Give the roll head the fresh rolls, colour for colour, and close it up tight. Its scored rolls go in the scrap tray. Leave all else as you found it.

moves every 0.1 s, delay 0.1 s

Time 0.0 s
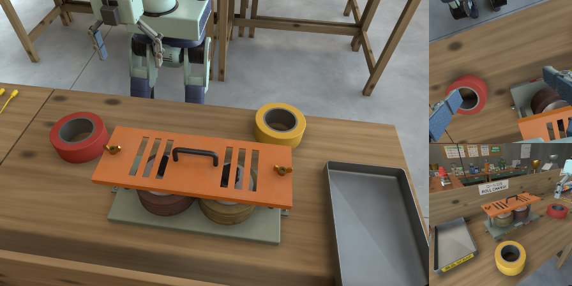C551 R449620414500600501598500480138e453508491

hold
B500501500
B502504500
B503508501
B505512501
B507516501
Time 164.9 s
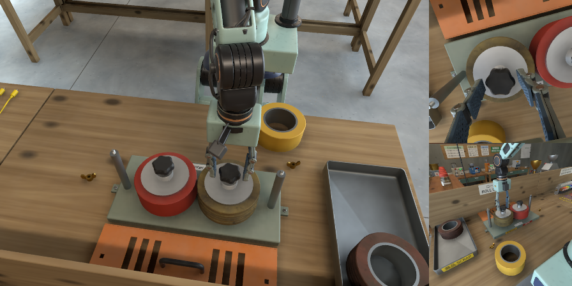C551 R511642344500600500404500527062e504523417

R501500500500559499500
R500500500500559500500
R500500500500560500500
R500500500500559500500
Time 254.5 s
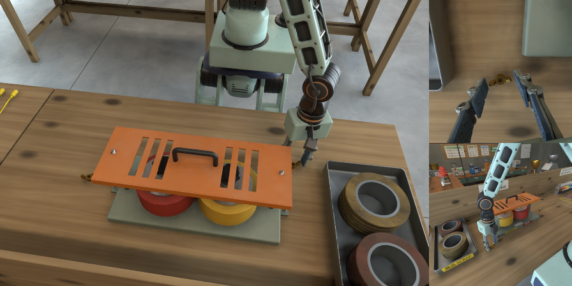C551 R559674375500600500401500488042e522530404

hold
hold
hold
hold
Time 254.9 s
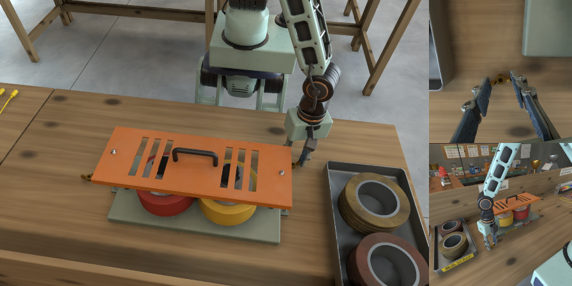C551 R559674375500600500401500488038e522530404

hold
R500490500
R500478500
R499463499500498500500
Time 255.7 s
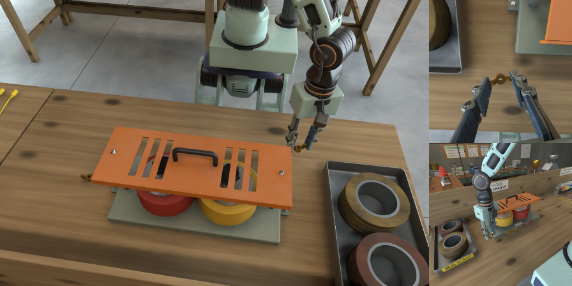C551 R558647373500600499402500482038e514518422

R489446483501494500500
R485455476501494500500
R481465470500495500500
R477479463500495500500
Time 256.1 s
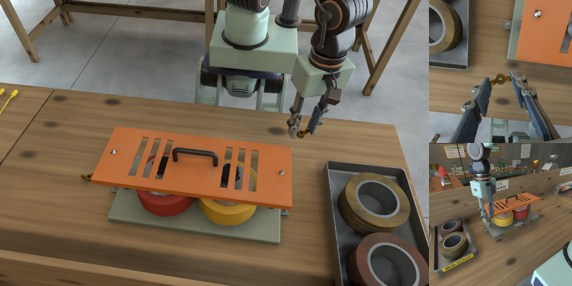C551 R552627364500600500403500474038e511515429

R474489458500495500500
R474496459500496500500
R477497464e484517479
R483499473499498501500e484516483
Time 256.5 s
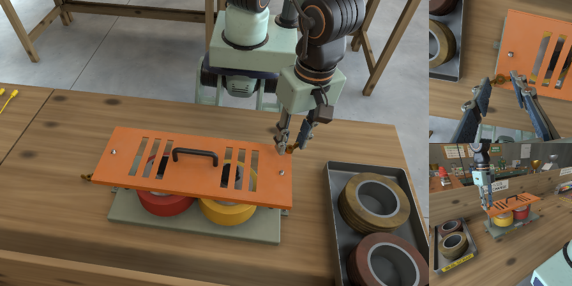C551 R541624347501600501405501469038e503522420

R488501482e489512488
R494501491
R498500497
hold
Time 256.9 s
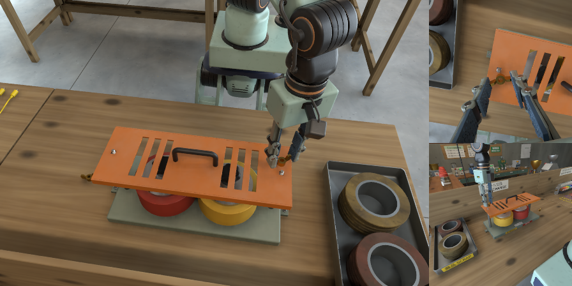C551 R538624342500600500405500468038e500525416

hold
R502502498
R503504496
R502506495
R501506496
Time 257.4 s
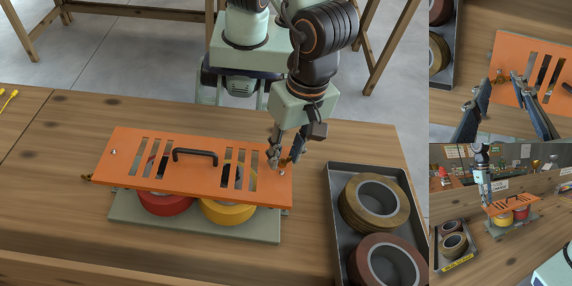C551 R538625341500600500405500468038e501527414

R501505498
R501504499
R501504499
R501504500
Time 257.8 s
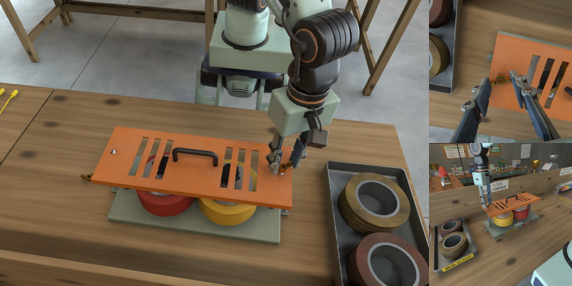C551 R539628340500600500405500468038e501528413

R500504500
R500504500
R500504500
R500504500
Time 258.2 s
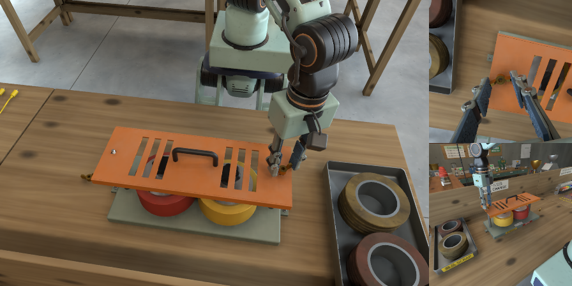C551 R539629340500600500405500468038e500528412

R500502499
hold
hold
R500502499499524499500
R500502499500548499500
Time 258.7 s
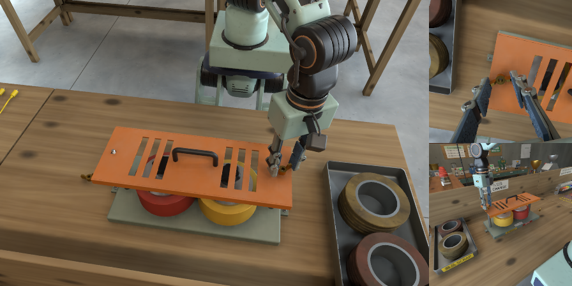C551 R539630340500600500404500471038e501527413

R500502499500558500500
R500502499500558499500
R500502499500558499500
R500502499500559499500
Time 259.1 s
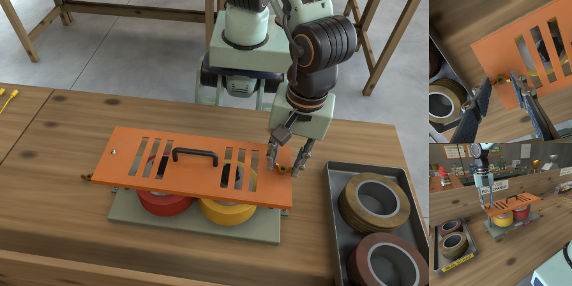C551 R539630340500600500415500553038e509524415

R500501499500559499500
R500501499500559499500
R500501499500559499500
R500501499500559499500
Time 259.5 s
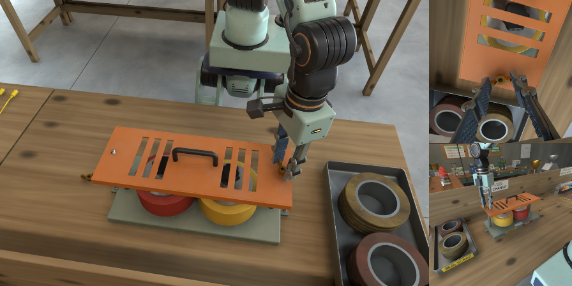C551 R539630340500600500487500599038e516522416

R500501499500557500500
R500501499500557500500
R500501499500557499500
R500501499500558499500
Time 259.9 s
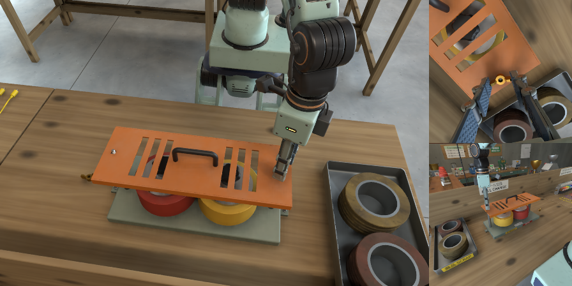C551 R539630340500600500567500575038e522520417

R500501499500559499500
R500501499500558499500
R500501499500558499500
R500501499500558499500
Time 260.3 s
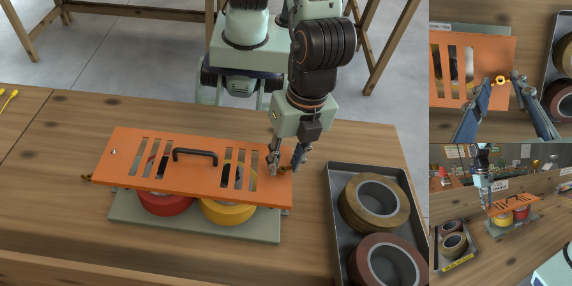C551 R539630340499600500600501497038e527520418

R500501499500558498500
R500501499500559498500
R500501499500558499500
R500501499499557499500
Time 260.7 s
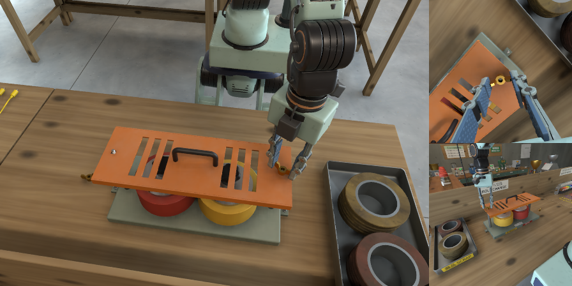C551 R539630340500600500561501421038e533520418

R500501499499557499500
R500501499499558499500
R500500499499558499500
R500500499499558499500
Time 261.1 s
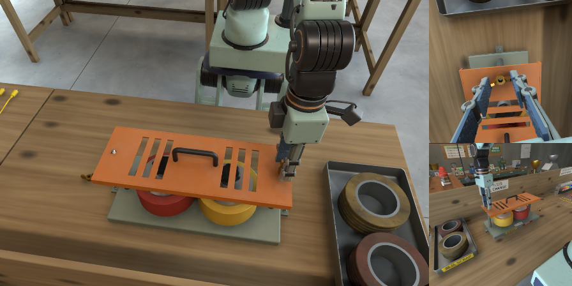C551 R539630340500600500480500402038e537520418

R500500499500558500500
R500500499500557500500
R500500499500558500500
R500500499500554499500e508501500
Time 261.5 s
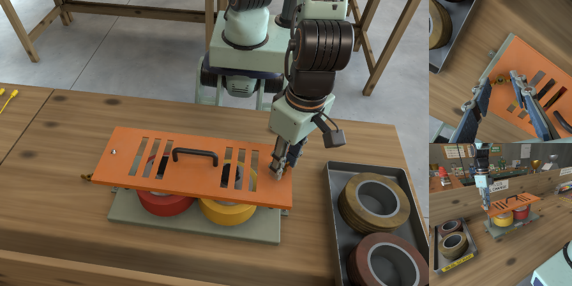C551 R539630340500600500412500452038e543521419

R500500499500534499500
R500500499500513500514
hold
hold
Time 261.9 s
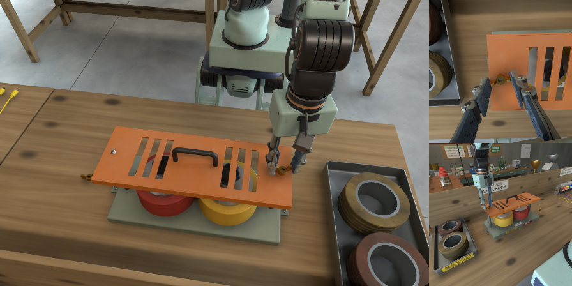C551 R539630340499600500400499492041e544521419

R500501500500499499500
hold
hold
hold
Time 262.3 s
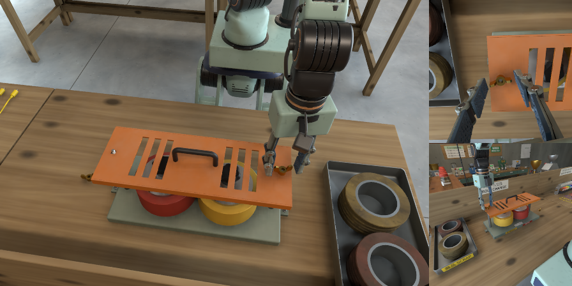C551 R539630340500600500400500491052e544521418

R500500500500475500500
R500500500500450501500
R500499500499441501500
R500499500500441500500
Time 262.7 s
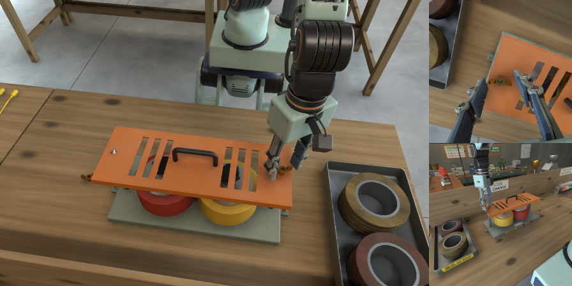C551 R539630340500600499422500438052e540520419

R500500501500440500500
R500501500500440501500
R500500500500440501500
R500499500500441500500
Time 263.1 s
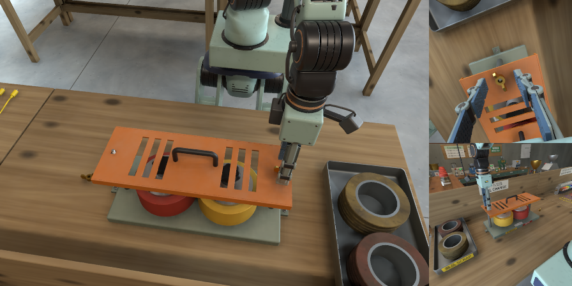C551 R539630340500600500501500400052e535520418

R499500500500441500500
R500500500499441500500
R501500500500440500500
R500500500500441501500
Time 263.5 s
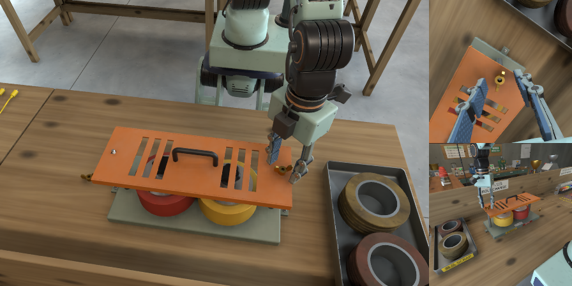C551 R539630340500600500578499437052e530519418

R499501500500440501500
R500500500500440501500
R500500500500440500500
R500500500500440500500
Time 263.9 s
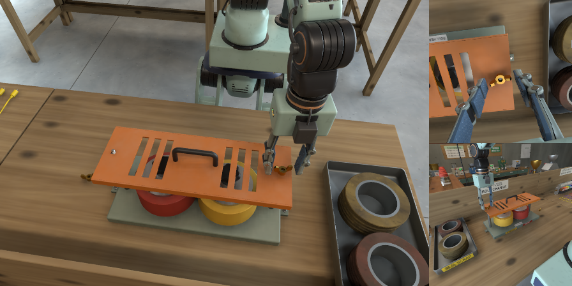C551 R539630340500600500597500522052e525520417

R500500500500440500500
R500500500500440501500
R500500500499440501500
R500500500500440500500e483503498
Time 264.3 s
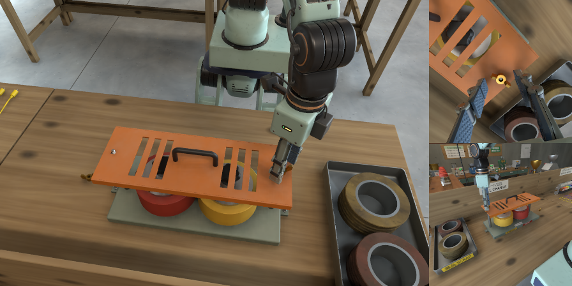C551 R539630340500600500543500590052e520521417

R500500500500440500500
R499501499500441501500
R500501501500440501500
R500500500500441500500
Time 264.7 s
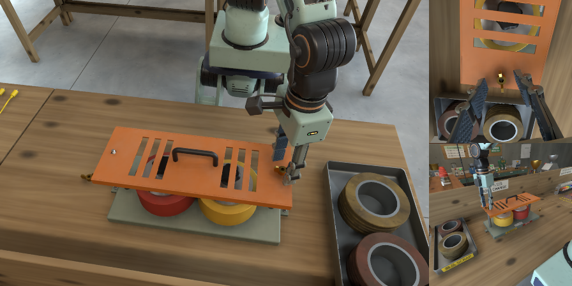C551 R539630340500600500456500590052e513523415

R500500500500441500500
R500500500499440500500
R500500500499439501500
R499500501500444501500
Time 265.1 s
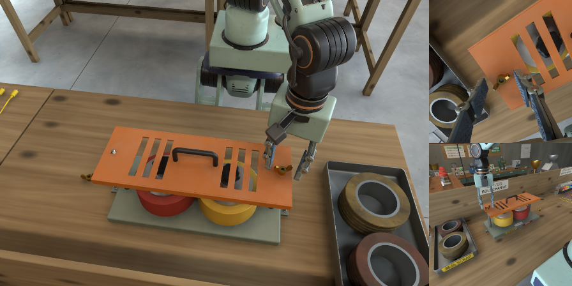C551 R539630340500600499402500522052e506525414

R500500500500465500500
R500500499500488500475
hold
hold
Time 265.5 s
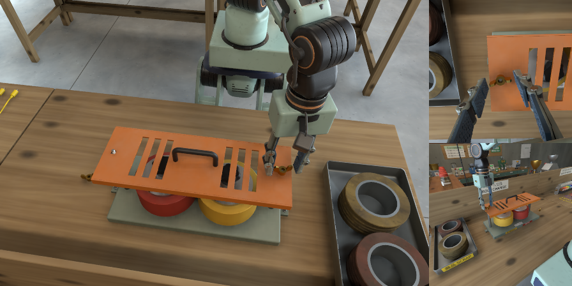C551 R539630340500600500400500491041e503526413

hold
hold
hold
hold
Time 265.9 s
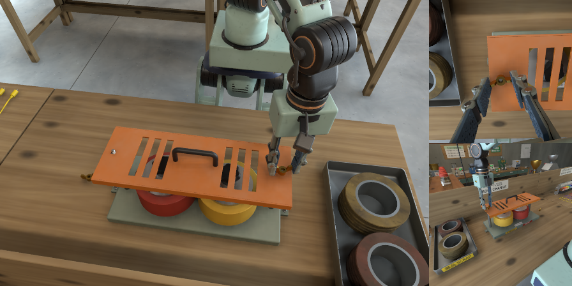C551 R539630340500600500400500491038e503526413

hold
R500501501500525499500
R500501501500550499500
R500500501500559499500
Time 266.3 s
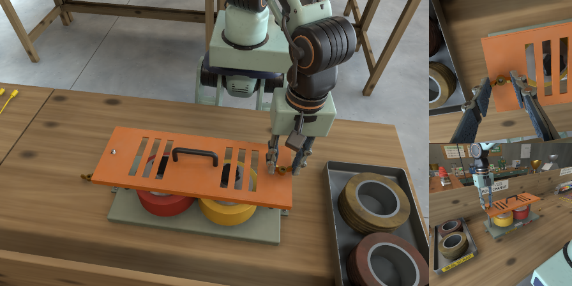C551 R539630340500600499404500527038e506525414

R500500501500560499500
R501500500500560499500
R501500500500560499500
R501500500500560499500
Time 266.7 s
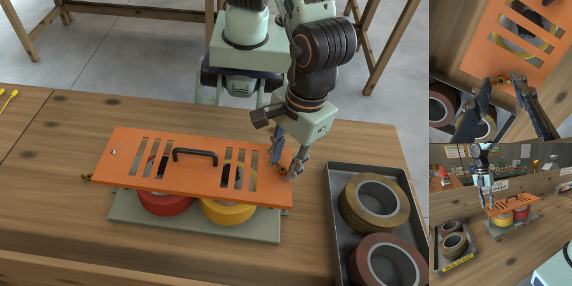C551 R538630340499600500461500592038e514522415

R501500500500560499500
R501500500500559499500
R501500499499559499500
R501500499499559499500
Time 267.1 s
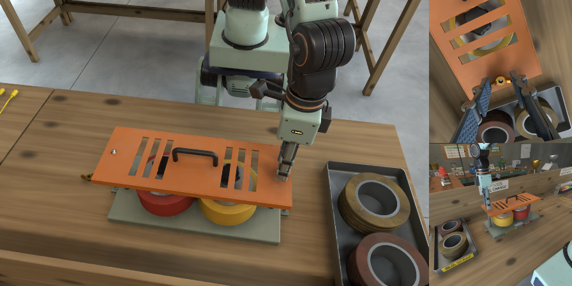C551 R538630340500600500548500588038e520520417

R501500499500560499500
R501500498500560499500
R501500498500560499500e509499501
R501500498500560499500
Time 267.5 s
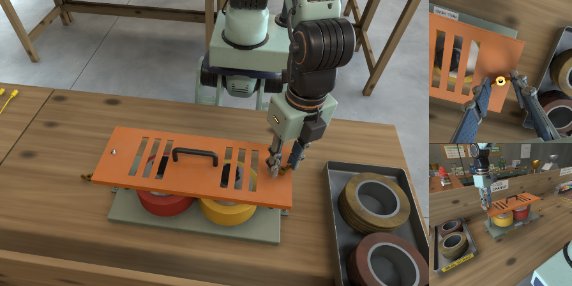C551 R539630340500600500598500518038e525520417

R500500498500560499500
R500500498500559499500
R500500498499560499500
R499500498499559499500
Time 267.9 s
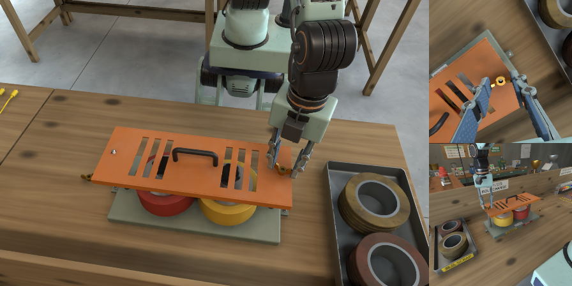C551 R539630340499600501575501434038e531519418

R499499499499559499500
R499499499499559499500
R499499499499560499500
R499499500499560499500
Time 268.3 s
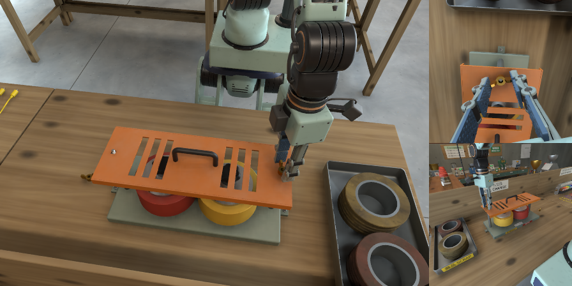C551 R539630340500600501495501400038e536520418

R499499500499560500500
R499499500499560500500
R499499501500559500500
R499499501500560500500
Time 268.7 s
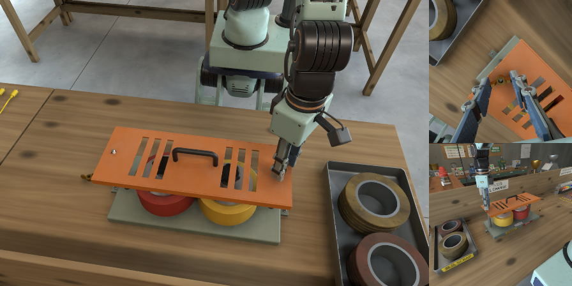C551 R539630340501600500419500441038e541520419

R499499501500556500500
R499499501500535500500
R500499501500512500514
hold
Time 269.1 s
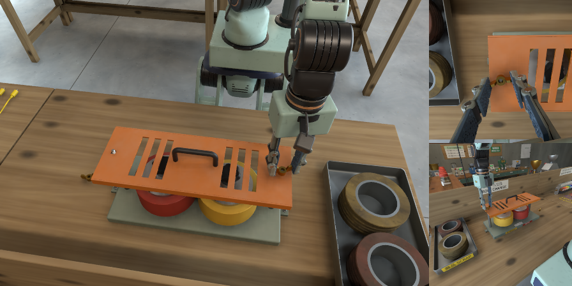C551 R539630340500600499400500491038e545521419

hold
R500500501
hold
hold
R500500500500475500500
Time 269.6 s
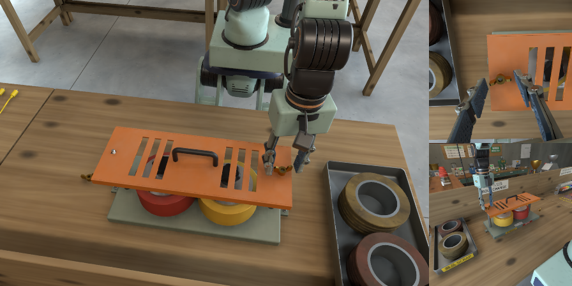C551 R539630340500600499400500491052e544520419

R500500500500450500500
R500500499500441501500
R500500499500440501500
R501500500500441501500
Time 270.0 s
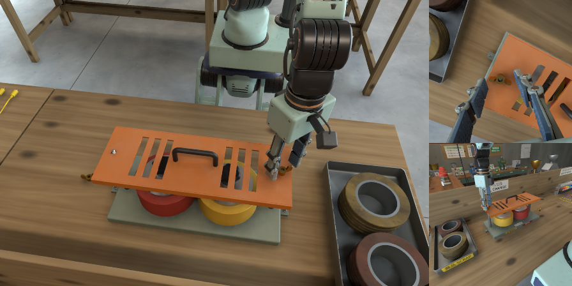C551 R539630340500600500429500429052e540520419

R500500500500440500500
R500500500500440500500
R500500500500441501500
R500500500500441501500
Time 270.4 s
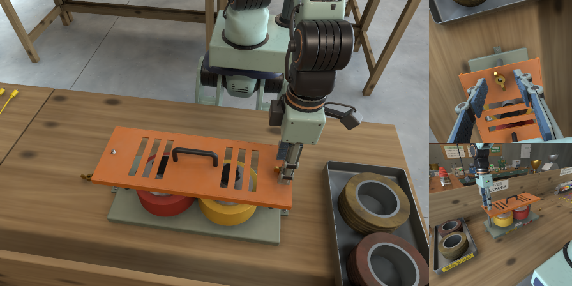C551 R539630340500600500512500401052e534519418

R500500500500441500500
R500500500500440500500
R500500500500441500500
R500500500500441500500e484501498
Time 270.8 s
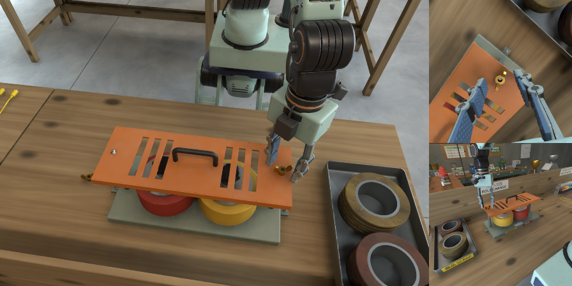C551 R539630340500600500585500447052e529519418

R500501500500440501500
R499501500499440501500
R500500500500440500500
R500500500500440500500
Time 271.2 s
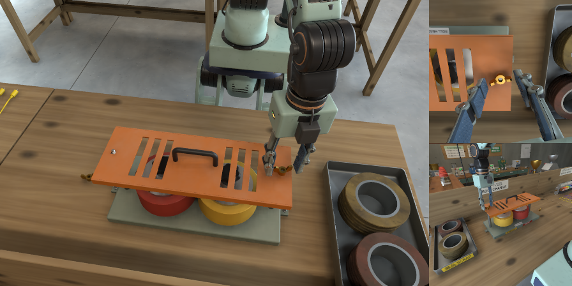C551 R539630340500600499594500533052e523520417

R500500500500441501500
R500500500500441501500
R500500500500441500500
R500501500500441500500
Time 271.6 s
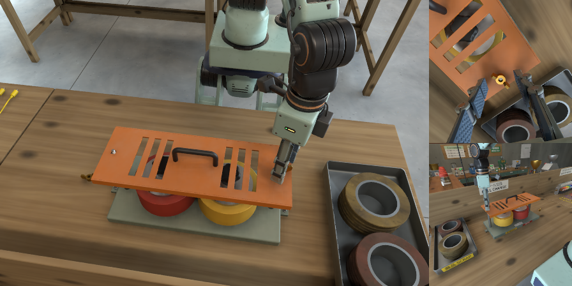C551 R539630340500600500533500594052e517521416

R500501500500440501500
R500500500500440501500
R500500500500441500500
R500500500500441500500
